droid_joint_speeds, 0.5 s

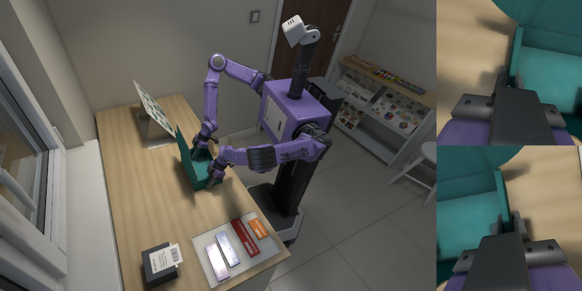R joints 119 24 28 116 -120 -41 116, 507 -158 767, 48 4 -87, 13 -99 2, 22. L joints 106 16 47 112 -103 -69 136, 478 71 766, 48 8 -87, 13 -99 -2, 13. Torso joints 692. Base. Camera 652 797 1746, -22 -70 -69, -96 28 2

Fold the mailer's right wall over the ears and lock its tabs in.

[0.00, 0.00, 0.00, 0.00, 0.00, 0.00, 0.00, 0.80, 0.00, 0.00, 0.00, 0.00, 0.00, 0.00, 0.00, 1.00, 0.000, 0.000, 0.000, 0.000]
